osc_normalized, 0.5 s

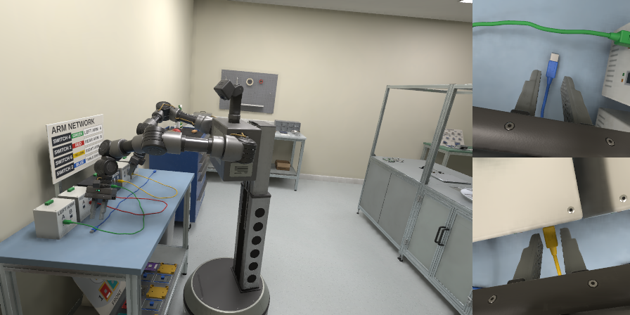R 594 -271 919, 37 -12 -92, -31 -95 0, 24. L 682 232 906, 14 41 -90, 94 -34 -1, 27. Base. Camera 441 1295 1476, -30 -92 -27, -95 29 9

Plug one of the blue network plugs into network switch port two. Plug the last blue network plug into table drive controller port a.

[-0.047, 0.011, 0.098, 0.000, -0.004, -0.088, 0.56, 0.000, 0.000, 0.000, 0.000, 0.000, 0.000, 0.50, 0.000, 0.000, 0.000]
